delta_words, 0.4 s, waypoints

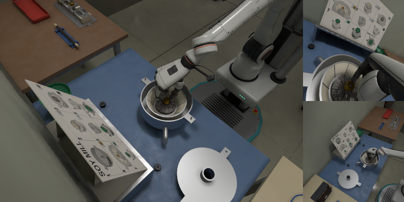R 97 759 534, 0 100 0, -95 0 -31, 14, tips 21 43 176, 22 93 178, 10 63 99, -14 59 88, -31 58 80. Base. Camera 888, 3 83 56, 100 -4 0

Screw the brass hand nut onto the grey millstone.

R right 0 close 11t479509499i519492499m500500499r500500500l500500500 B500500500
